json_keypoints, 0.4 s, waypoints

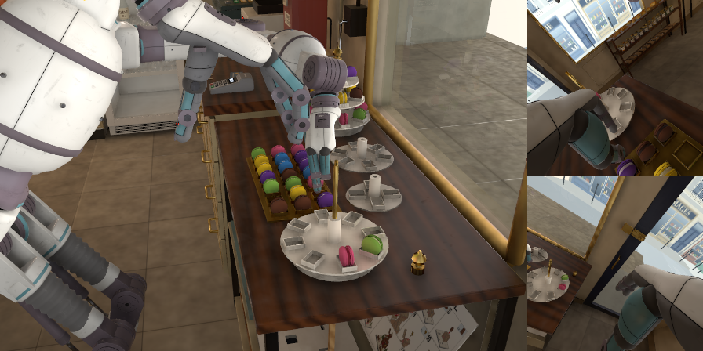R 504 -547 1303, -1 0 -100, 100 1 -1, 119, tips 21 -14 152, 30 130 154, 6 130 155. L 662 -86 965, 1 0 -100, 7 100 0, 15, tips 21 -33 153, 23 -83 155, 9 -54 93. Base. Camera 532 -1166 1563, 0 88 -47, 100 -2 -4
{"right": {"points": [504.3, -547.8, 1422.6, 434.2, -547.9, 1302.9, 573.2, -546.6, 1302.2], "thumb": [21.3, -13.6, 151.9], "index": [29.9, 129.6, 153.6], "middle": [5.8, 130.3, 154.5]}, "left": {"points": [660.3, -85.3, 1085.2, 662.9, -68.4, 965.1, 660.4, -103.2, 965.2], "thumb": [21.5, -33.4, 153.5], "index": [22.6, -83.3, 155.3], "middle": [8.7, -53.9, 92.8]}, "base": [0.0, 0.0, 0.000]}

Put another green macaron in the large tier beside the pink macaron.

{"right": {"points": [504.2, -547.7, 1422.3, 433.9, -548.1, 1302.9, 572.9, -546.8, 1301.8], "thumb": [21.2, -13.5, 151.9], "index": [30.0, 129.5, 153.6], "middle": [5.7, 130.2, 154.5]}, "left": {"points": [553.7, 26.4, 1057.5, 551.5, 44.1, 937.5, 557.1, 9.5, 937.4], "thumb": [21.4, -33.0, 153.5], "index": [22.5, -83.0, 155.2], "middle": [8.6, -53.9, 92.6]}, "base": [0.0, 0.1, 0.000]}
